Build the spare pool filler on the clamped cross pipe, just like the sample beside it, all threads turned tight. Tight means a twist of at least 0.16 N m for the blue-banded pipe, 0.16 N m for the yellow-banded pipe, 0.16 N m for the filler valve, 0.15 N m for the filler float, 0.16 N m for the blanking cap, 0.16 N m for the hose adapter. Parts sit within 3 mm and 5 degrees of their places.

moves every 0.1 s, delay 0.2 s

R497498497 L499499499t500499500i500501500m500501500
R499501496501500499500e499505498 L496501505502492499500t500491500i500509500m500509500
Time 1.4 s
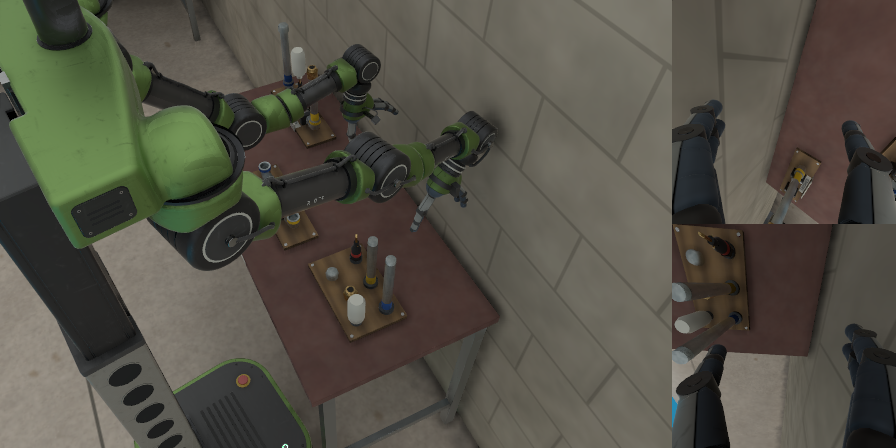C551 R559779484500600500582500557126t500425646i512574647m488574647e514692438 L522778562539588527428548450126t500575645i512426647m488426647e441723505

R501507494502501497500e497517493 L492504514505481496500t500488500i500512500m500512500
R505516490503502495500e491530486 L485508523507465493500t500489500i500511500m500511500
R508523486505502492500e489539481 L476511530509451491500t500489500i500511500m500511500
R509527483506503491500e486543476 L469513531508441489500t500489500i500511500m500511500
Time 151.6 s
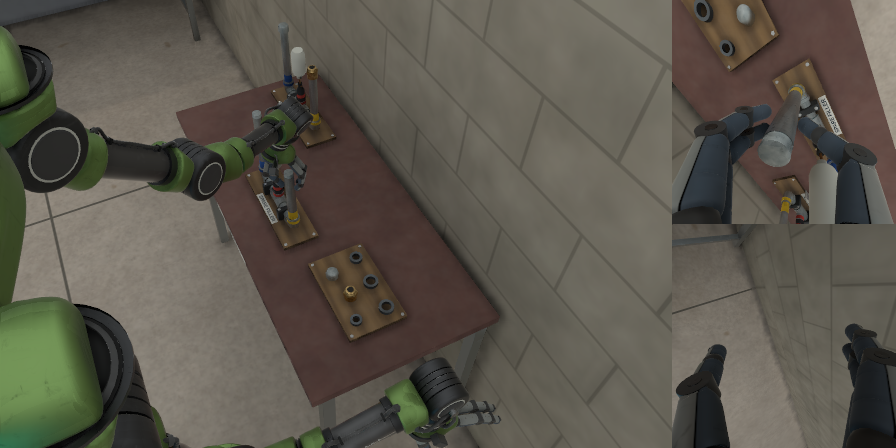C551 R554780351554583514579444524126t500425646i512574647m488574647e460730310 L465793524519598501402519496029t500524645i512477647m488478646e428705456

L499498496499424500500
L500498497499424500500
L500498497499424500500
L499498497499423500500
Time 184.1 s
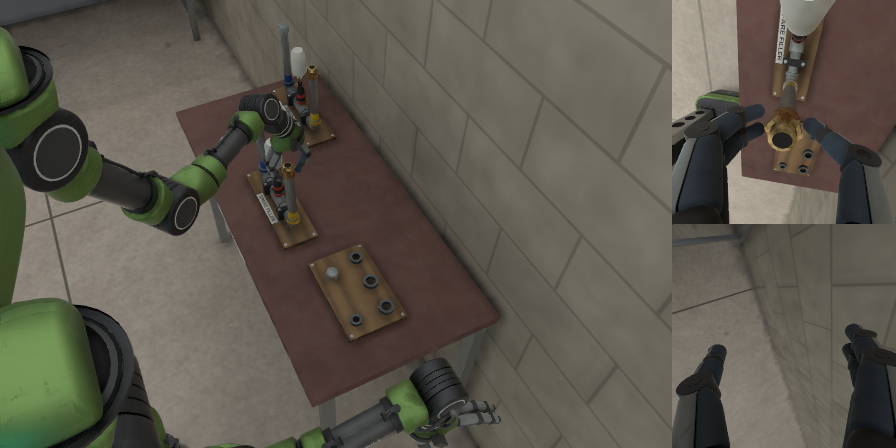C551 R554780351554583514579444524126t500425646i512574647m488574647e460730310 L465782524494600495578508562042t500530646i512471646m488471646e413722439

L500499499
hold
hold
hold
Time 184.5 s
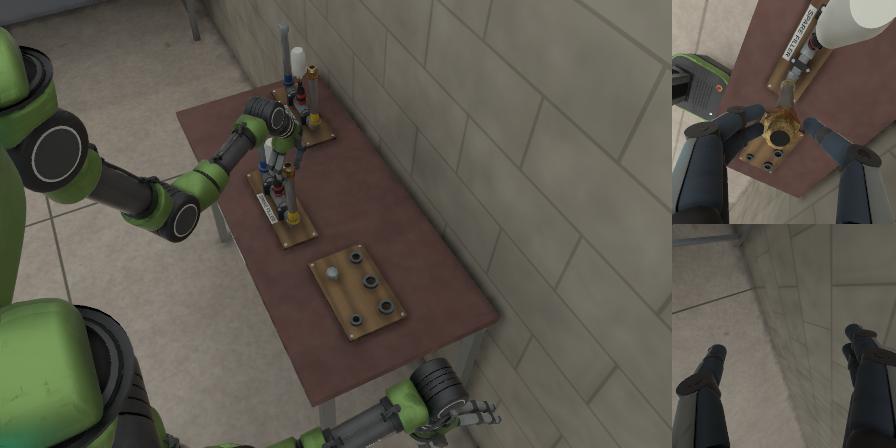C551 R554780351554583514579444524126t500425646i512574647m488574647e460730310 L465782525496600495562507578042t500530646i512471646m488471646e413722438

hold
hold
L499499497
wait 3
Lt500496500i500503501m500503501
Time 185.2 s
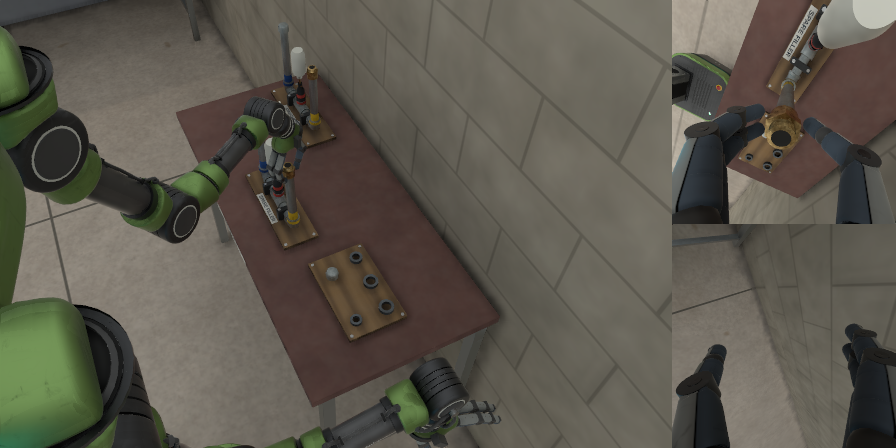C551 R554780351554583514579444524126t500425646i512574647m488574647e460730310 L465782524496600495562507578042t500530646i512471646m488471646e413722438

Lt500495500i500504501m500504501
Lt500495500i500504500m500504500
Lt500495500i500505500m500506500
Lt500495500i500506500m500506500
L499499499500502500500t500499500
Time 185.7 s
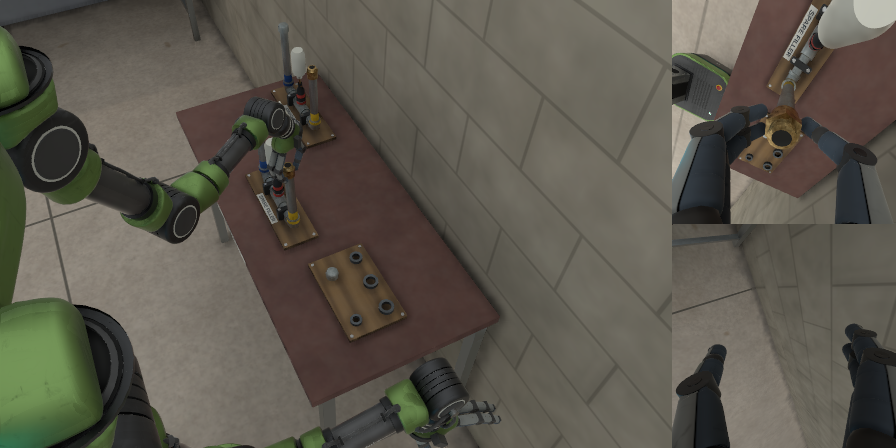C551 R554780351554583514579444524126t500425646i512574647m488574647e460730310 L465782524496600495562507578033t500525646i512475647m488475647e413722438

L499499498500514500500i500505500m500502500
L499499498500529501500t500494498i500504498m500504498
L499499498500548501500t500483494i500510496m500511496
L499499499500562500500t500474489i500517493m500517493
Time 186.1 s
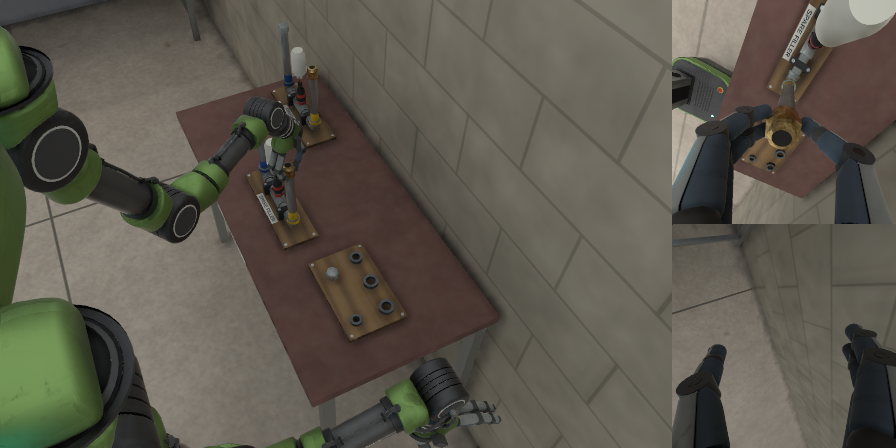C551 R554780351554583514579444524126t500425646i512574647m488574647e460730310 L465782524495600495571507570029t500525646i512479647m488479647e413722438

L499499498500571500500t500472488i500518493m500518493
L499498498500575499500t500474489m500517494
L499498498500577499500
L499498498499577499500
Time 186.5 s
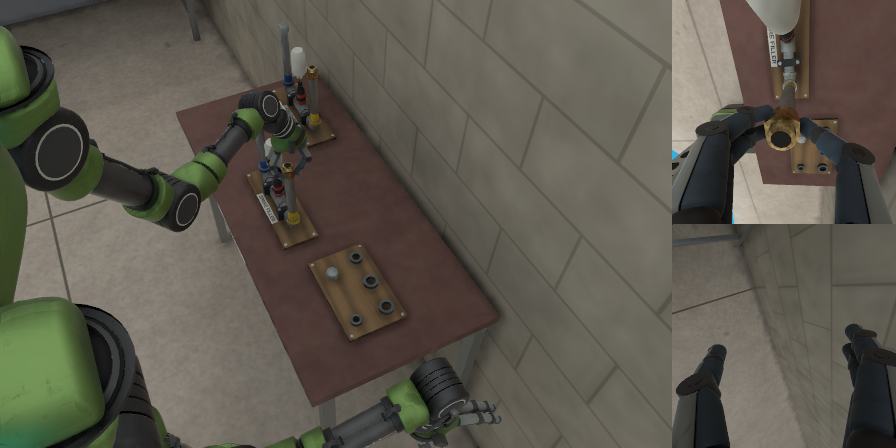C551 R554780351554583514580444524126t500425646i512574647m488574647e460730310 L465782524492600500599508507025t500523645i512480646m488481646e414718445

L499498498499577499500
L498498498499577499500
L498498499499577500500
L498498499499576500500
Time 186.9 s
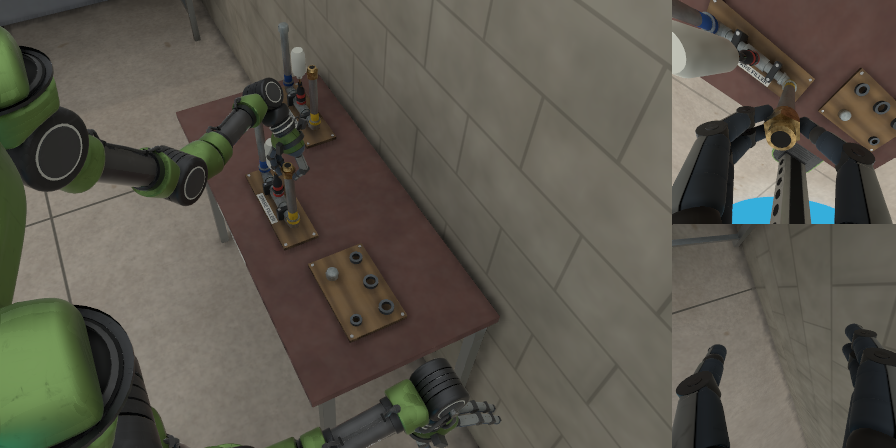C551 R554780351554583514579444524126t500425646i512574647m488574647e460730310 L465782524495600506570508430025t500522645i512480646m488481646e418710456

L498497499499576501500
L498497499499576501500
L498497499500577501500
L498498499500577501500
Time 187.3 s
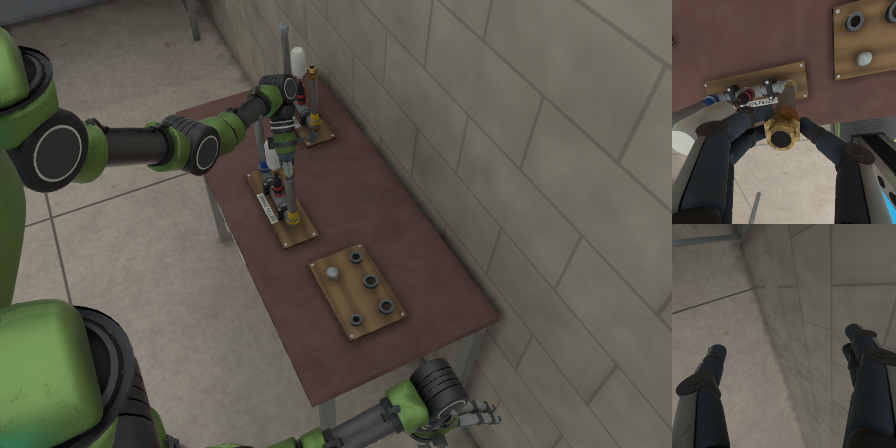C551 R554780351554583514579444524126t500425646i512574647m488574647e460730310 L465782524501600508495508400025t500522645i512480646m488481646e426698465

L498498499500577501500
L499497499500577502500
L499498500501577502500
L499498499501577501500
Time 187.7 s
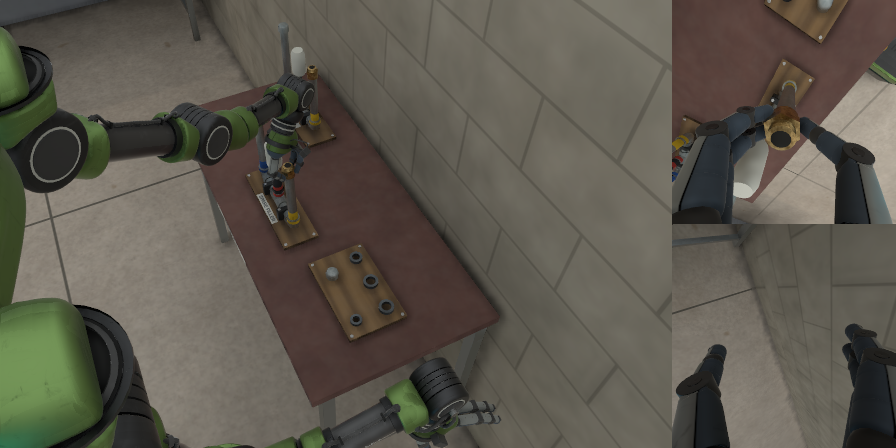C551 R554780351554583514579444524126t500425646i512574647m488574647e460730310 L464782524507600503416508447025t500522645i512480646m488481646e431696463

L499498500501577501500
L499498499501577501500
L499497500502577501500
L499498499502577501500
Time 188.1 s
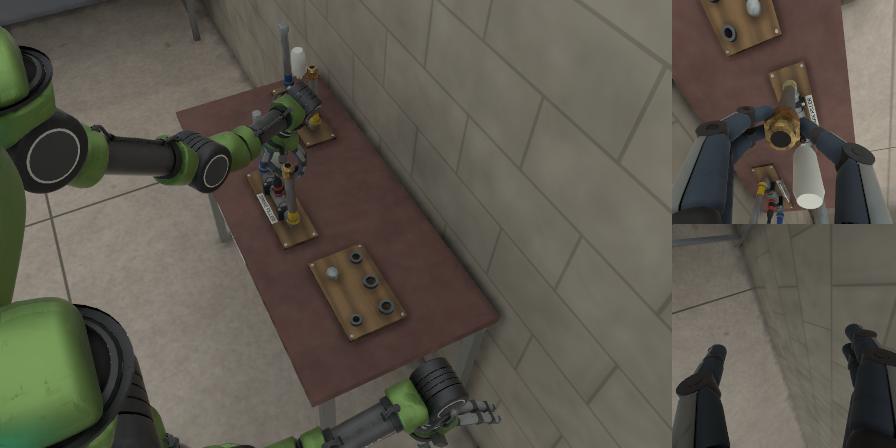C551 R554780351554583514579444524126t500425646i512574647m488574647e460730310 L464782524508600497402509518025t500522645i512480646m488481646e429707453

L500498499502577500500
L500498499502577500500
L500498499502577500500
L500497498502575500500
